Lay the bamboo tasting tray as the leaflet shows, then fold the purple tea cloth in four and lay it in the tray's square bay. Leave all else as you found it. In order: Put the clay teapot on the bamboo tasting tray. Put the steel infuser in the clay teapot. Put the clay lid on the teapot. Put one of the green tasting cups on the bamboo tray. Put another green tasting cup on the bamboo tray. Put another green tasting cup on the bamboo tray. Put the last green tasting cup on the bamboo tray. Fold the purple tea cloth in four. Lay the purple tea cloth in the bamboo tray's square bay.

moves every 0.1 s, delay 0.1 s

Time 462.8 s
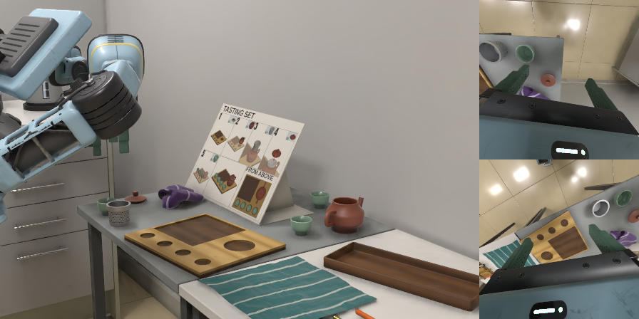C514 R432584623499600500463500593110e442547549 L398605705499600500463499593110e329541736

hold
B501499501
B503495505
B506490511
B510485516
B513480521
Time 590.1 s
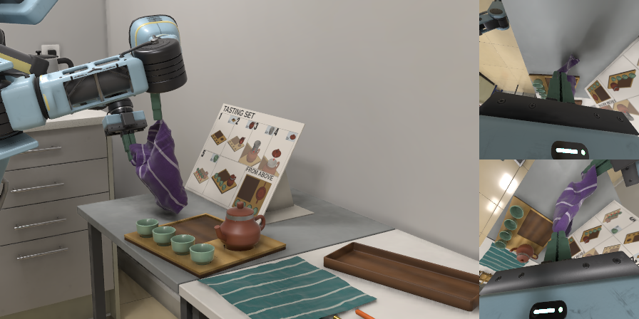C514 R447577671508600505500495600001e461534595 L426607697525590463588495547002e346572756

R480503479502509498500 L472462504517496506500
R482502481502508498500 L475463501516495506500
R484502484502507498500 L478465498516496505500
R487501488502506499500 L481467497515497504500
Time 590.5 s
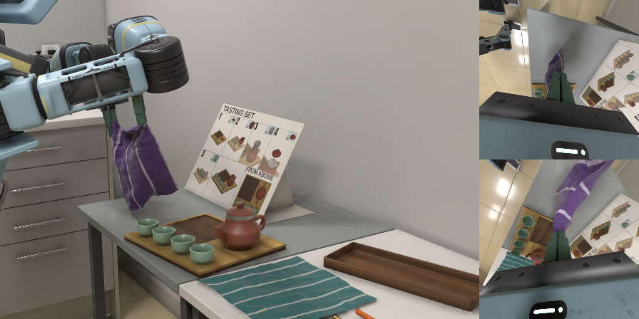C514 R439578662513599508513491599001e463533588 L414591700520597490585488551002e348557757

R490501490502505499500 L486474497511497504500
R493501492501504499500 L491482498507498503500e508477495
R496500496 L495491499504499502500e502482498
hold
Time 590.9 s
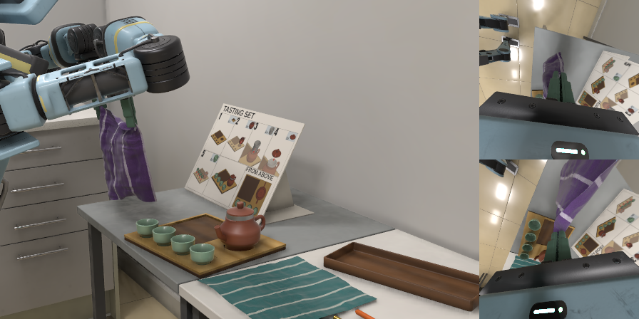C514 R434579657515598509520488597001e463532586 L407580699515598508583483552002e353546755

hold
hold
hold
hold
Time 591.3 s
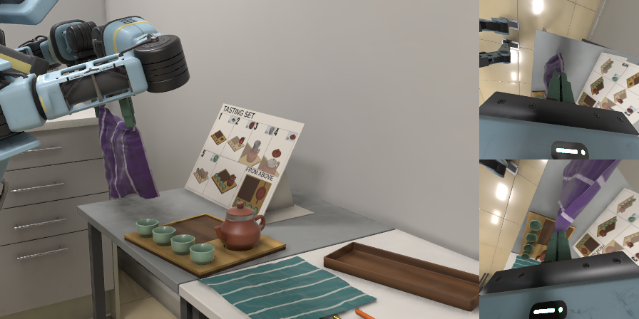C514 R434578657515598509521488597001e463532586 L407579699515598509583483552002e353544754

hold
hold
hold
hold
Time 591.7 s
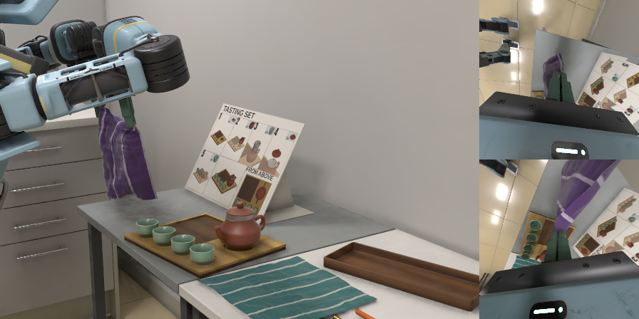C514 R434578657515598509521488597001e463532586 L407579699515598509583483552002e353544754

hold
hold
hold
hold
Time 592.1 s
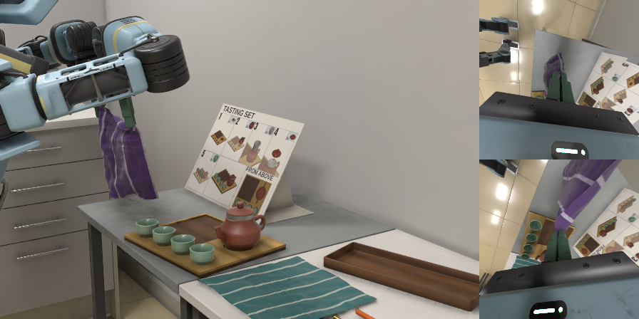C514 R434578657515598509521488597001e463532586 L407579699515598509583483552002e353544754

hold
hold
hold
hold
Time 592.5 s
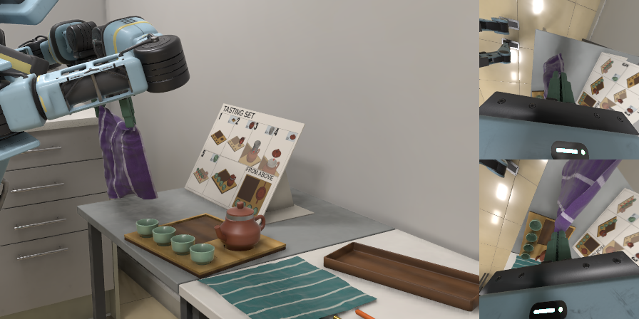C514 R434578657515598509521488597001e463532586 L407579699515598509583483552002e353544754

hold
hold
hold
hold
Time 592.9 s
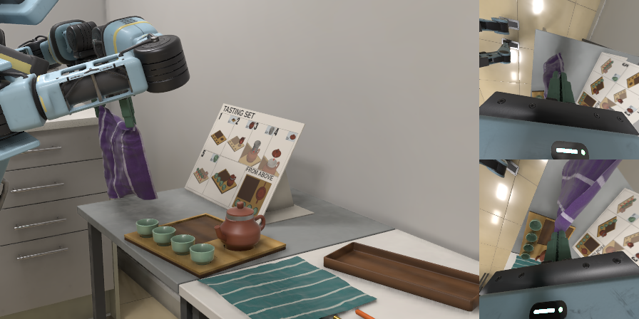C514 R434578657515598509521488597001e463532586 L407579699515598509583483552002e353544754

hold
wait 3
R500507499 L500506500
R501514499 L500514501
R505522502 L504522504
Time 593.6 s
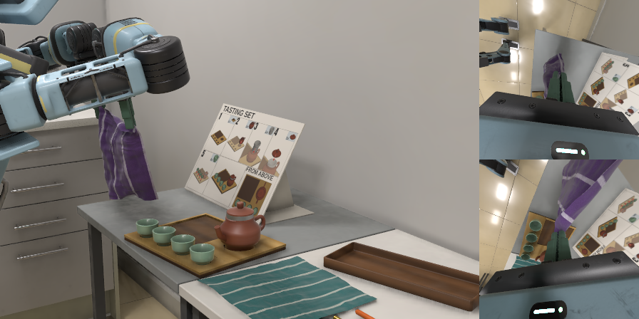C514 R434580657515598509521488597001e463533586 L407581699515598509583483552002e353544754

R511526506e503512499 L510526508
R521526512 L519526513
R529523517 L527525518
R531523519 L530524520
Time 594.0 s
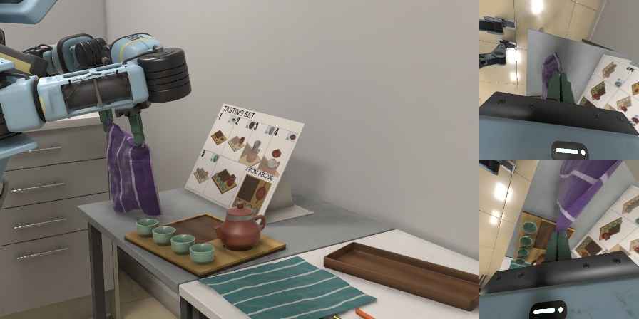C514 R440591661515598509521488597001e464538586 L413591703514599509584483552002e353550755

R531523520 L531524520501500499500
R530525519 L530525520
R529526518 L529526519
R529527517 L529527519
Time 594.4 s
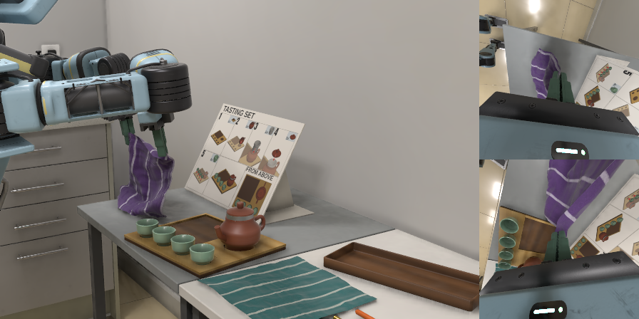C514 R453601669515599509521488597001e464545589 L426602711514599509584483552002e356556754

R529526518 L528528519500499499500e510510494
R529526518 L528527518
R529526518 L529526519
R530525518 L530525519
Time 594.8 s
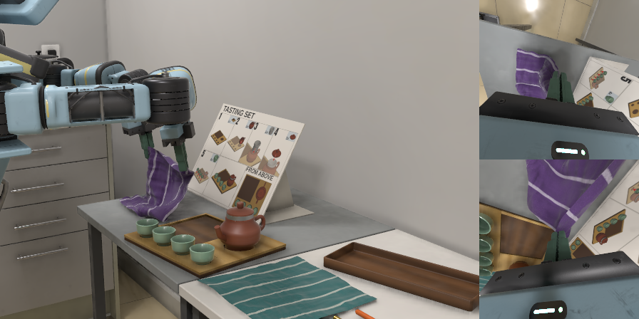C514 R465613677515599509521488597001e464552595 L438614719515599509583483553002e360561751

R531524518 L530524520
R530520519 L530521519
R528517518 L528518518501500499500
R522513514 L523514514
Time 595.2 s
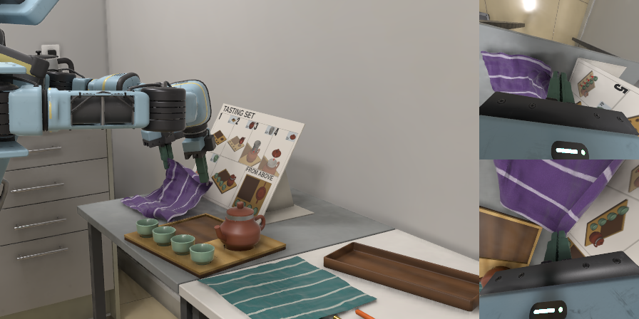C514 R478622685514599509521488597001e461558603 L451623727515599509583483553002e367566745

R515508510 L516509510
R507503505 L508503505
hold
hold
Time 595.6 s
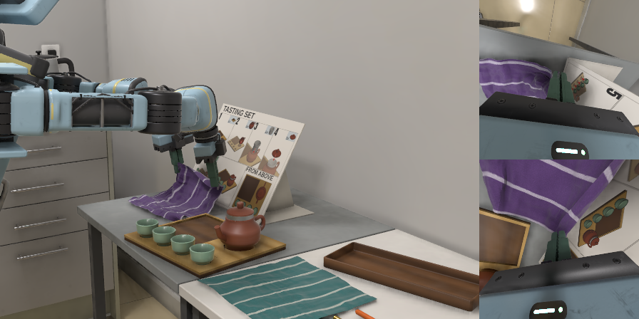C514 R484626688515599509521488597001e458561609 L457627731515598509583482552002e372568741

hold
hold
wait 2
R497501496500497500500 L496499495500498500500
R493502492500494500500 L490499490500496500500e495497505
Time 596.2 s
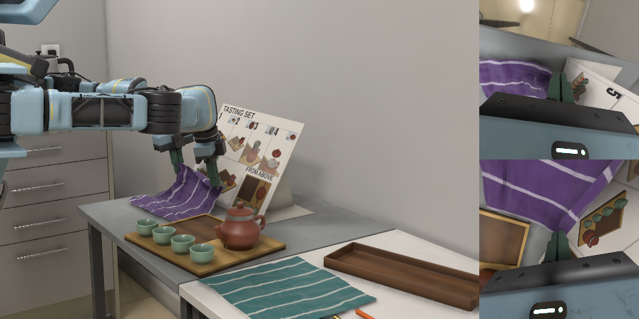C514 R483626688515598509521488597001e458561609 L457627731515598509583482553002e372568741

R489504487501492499500 L483498483500494500500e491497508
R486505484502492497500 L478497478500492500500e489498509
R484508482503493496500 L475499476500491499500
R483508483504494495500 L476501476502492498500
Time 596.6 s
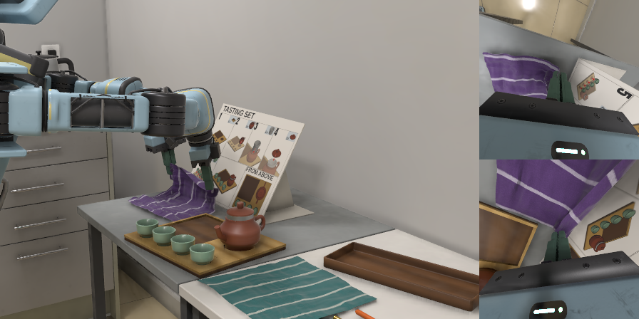C514 R479627683516598512510486598001e461561601 L450626724515598511578482559002e369567744

R483509483506496493500 L477507478504495495500
R484509484507498491500e506500476 L479511481507497493500
R484511485508499491500 L480514481509499491500
R484510487508500491500 L481514482509500490500
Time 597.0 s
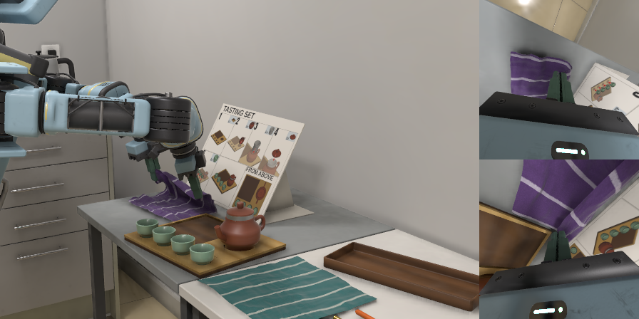C514 R472631676525594522502477597001e464561589 L440629715521596518572472564002e363569747

R486511488507500492500 L482515484509500490500
R488510490507500493500 L484514486509500491500
R490509491506500494500 L486514488507500493500
R491509492505500495500 L489513489506500493500e501509497
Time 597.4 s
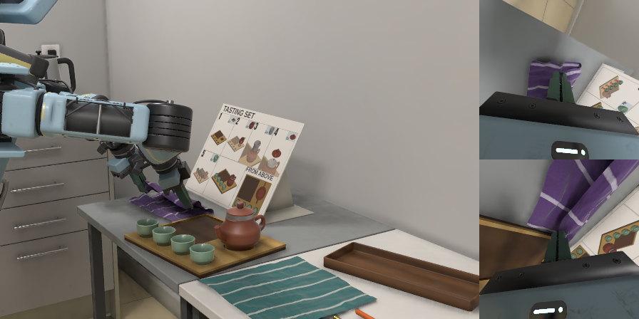C514 R466635671536588532499466594001e465565582 L432634708535589531566454559002e361574747

R493509494504500495500 L491511492506500494500
R495508495504500496500 L494509494505500495500
R497505497 L496506496
R499502499501500499500
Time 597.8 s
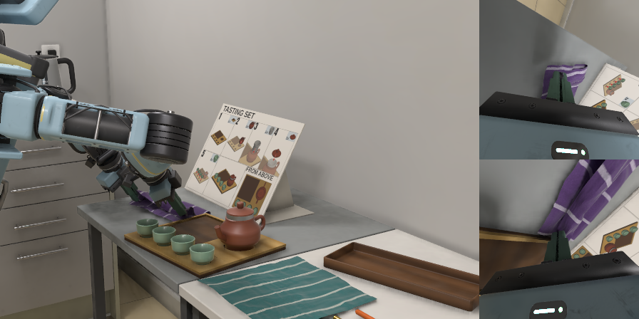C514 R463638668542582538496460592001e465569578 L429639704543582538561443555002e361578746

hold
hold
hold
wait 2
R500501500498503504500
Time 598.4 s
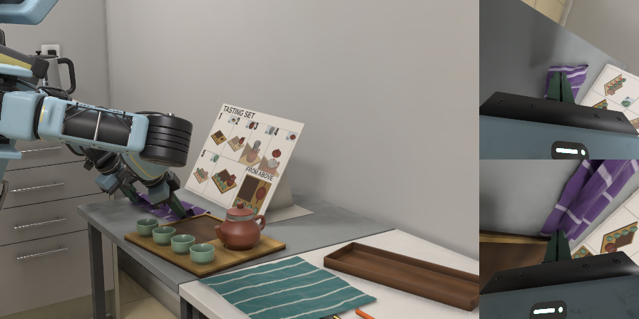C514 R463639668543582538496459591001e465570578 L428640704543582538561443555002e361579746

R500502500496508509500
R501503500493514515500 L500499501
R501505499491518519500
R501504500489520521500
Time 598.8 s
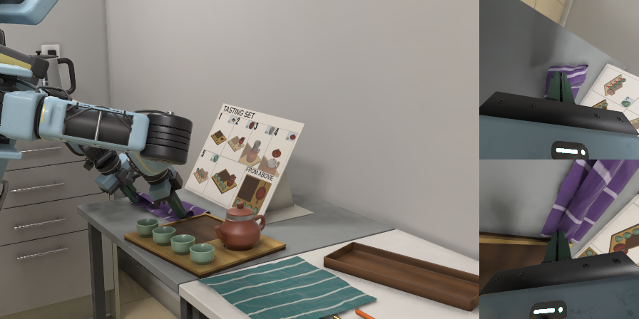C514 R463640667536589529511465593001e464569581 L428640704543582538561443555002e361579746

R500504500489521521500
R500503500490520520500 L500499500
R499504499491518519500
R499505500494511512500
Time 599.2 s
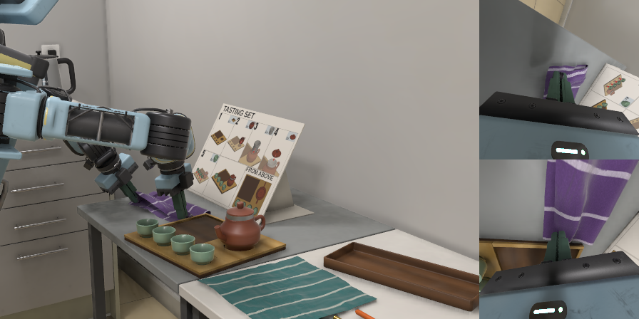C514 R463641668512599506546489588001e463570589 L428639704543582538561443555002e361579746

R499506500497506506512
R498504497
R497502494500500500517 L500499500
R497502493
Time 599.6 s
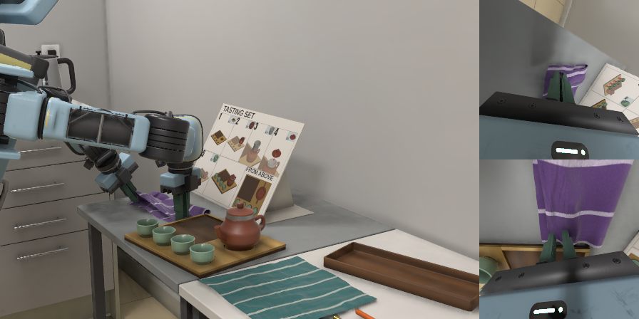C514 R462643667500600500556500583013e462572592 L428639704543582538561443555002e361579746

R497502494500500500509
R497502495
R497502495500500500505 L500500500500500500520
R497502495
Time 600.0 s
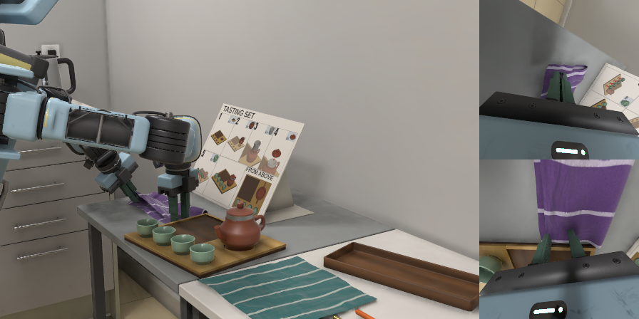C514 R461643665500600500556500583032e463572590 L428639704543582538561443555002e361578746

R498502496 L500499500
R499501497
R499500499 L500498500
R500494500 L498494498
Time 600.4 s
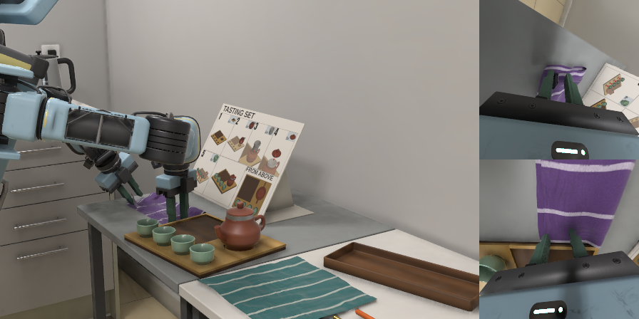C514 R460643664500600500556500583037e463572588 L428639704543582538561443555022e361578746

R499486500e502489500 L495489495
R499475501500498499500 L490482491
R498470503500495500503 L487476489
R494477507500487500500 L485476494498500503500
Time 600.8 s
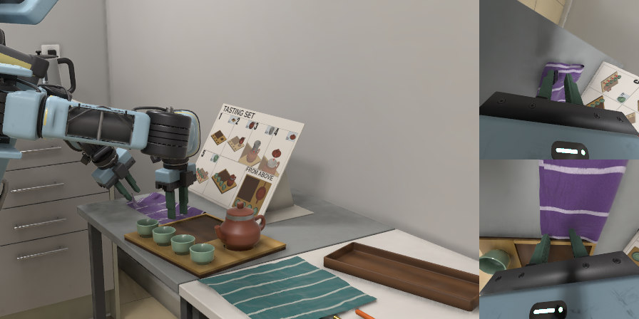C514 R460637664501600500555500583037e464568588 L426634702543582538561443555022e361577746

R491485512500478500506 L484478502495501506500
R488492517499471500500 L481480514491502510500
R487494519499468500503 L478481524488502514500
R486496519499467500500 L475480530485502517500
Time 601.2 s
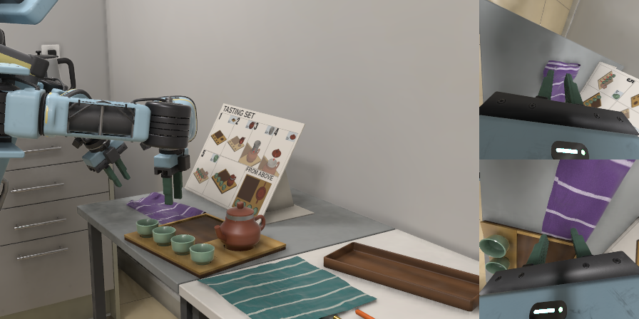C514 R456630668500600500529500596044e463564592 L419625703536588532566452557022e357571751

R487496518500466500503 L473478532484503519500e460476521
R487496518500466500500 L474479530485503517500e465479515
R487495518499467500503 L479482525487502515500
R486495519499467500500 L484487518490501511500
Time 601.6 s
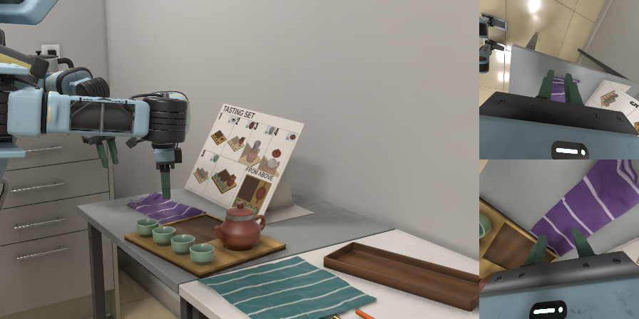C514 R451628676500600500480500598050e461563601 L407616716513599511577483562022e340562759

R487496518500469500500 L489491512493501507500
R490497514500475500500 L495496506497501504500
R493497510500482500500
R497499505500490500500
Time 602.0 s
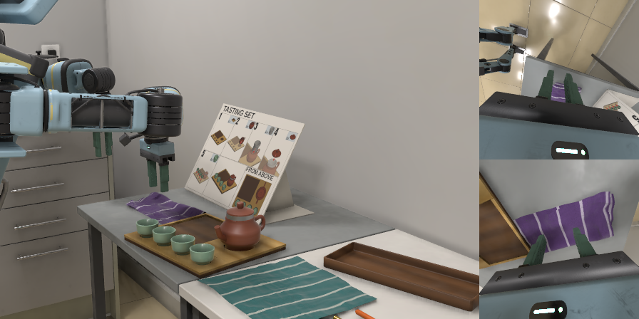C514 R445626684500600500440500580053e458562608 L402612722501600499579500561022e335560761

hold
hold
hold
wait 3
R501506500500501500500
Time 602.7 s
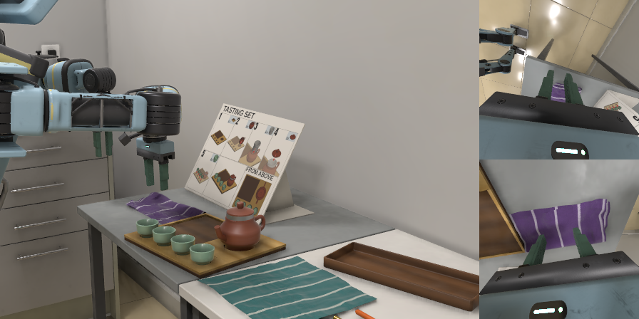C514 R444626685500600500433500574053e457561610 L403612721500600500579500561022e335560761

R502514501500502500500
R503524502500504500500
R504531503500504500500
R503532502500503500500
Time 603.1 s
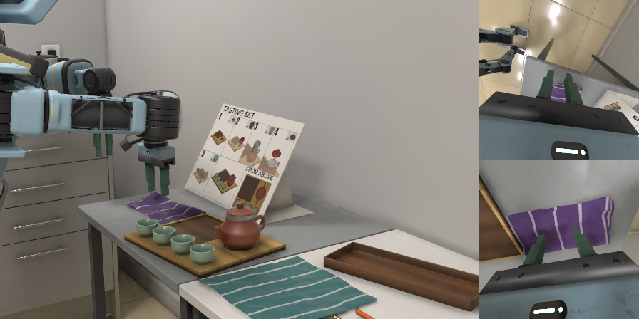C514 R445631685500600500435500576053e457564610 L403612721500600500579500561022e335560761

R501528501
R500520500
R501513500
R501507500
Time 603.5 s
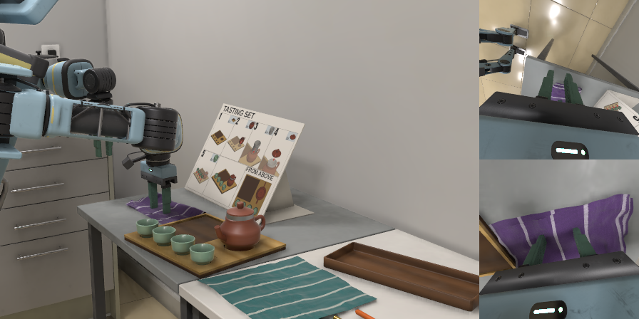C514 R446643686500600500437500578053e455571611 L403612721500600500579500561022e335560761

R501507499499500500503
R501507499499500499503
hold
R500507499499501499497 L500500500
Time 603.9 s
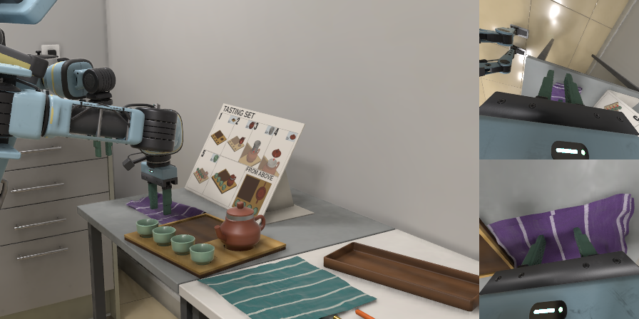C514 R446643686500600501437499578055e455571611 L402612721500600500579500561022e335560761

hold
R501507499
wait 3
R501507499499500499503
hold
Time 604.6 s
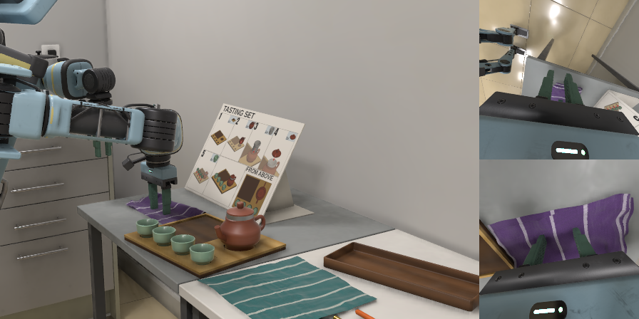C514 R446643686500600501438499578052e455571611 L402612721500600500579500561022e335560761

hold
hold
R500507498499500499491
R500507498499500499490
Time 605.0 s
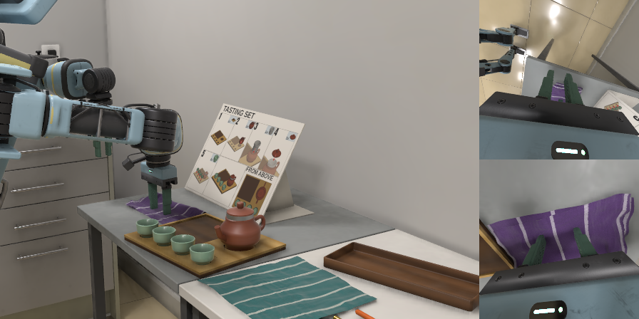C514 R446643686500600501438499578055e455571611 L402612721500600500579500561022e335560761

R500507498499500499490
R500507497499500500490
R500507497499500500490
R499507497499500500490
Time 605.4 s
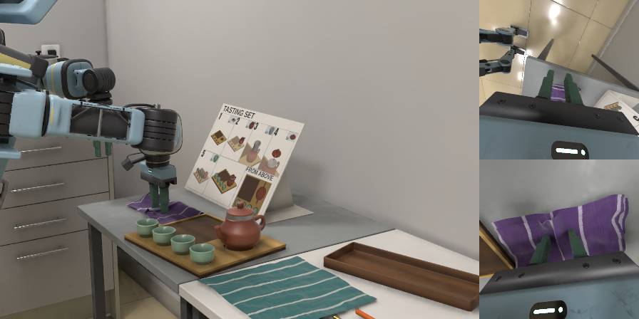C514 R445643686500600501437499578031e455571611 L402612721500600500579500561022e335560761

R499507497
R499507497499500499490
R498507497
R498507497499500500492
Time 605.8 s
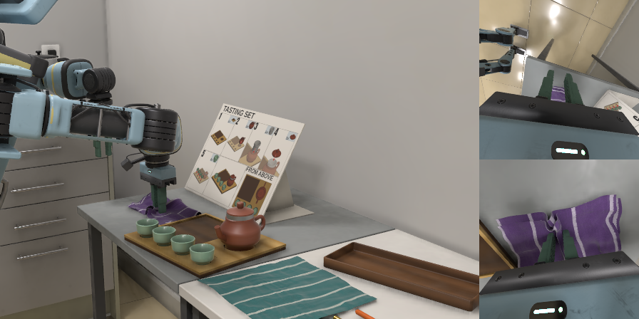C514 R445643686501600501437500578016e455571611 L402612721500600500579500561022e335560761

R498507496
R498507497499500500495
R498507497
R498507497
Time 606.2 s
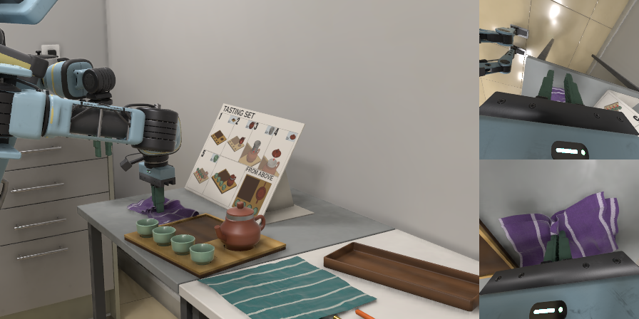C514 R445643685501600501437500578002e455571611 L402612721500600500579500561022e335560761

hold
R498507497
R498507497
R498506497
R498500497
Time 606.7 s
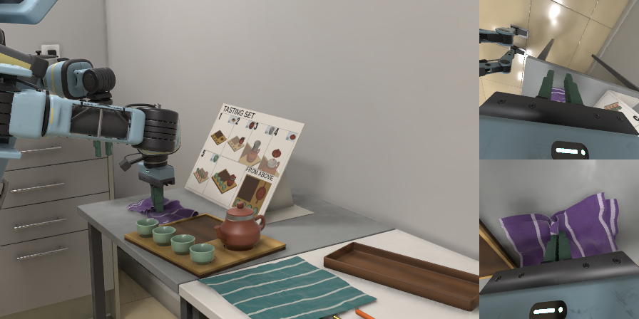C514 R444643685501600501438500578002e455571610 L402612721500600500579500561022e335560761

R498492497
R499480499
R499473500
R500475500
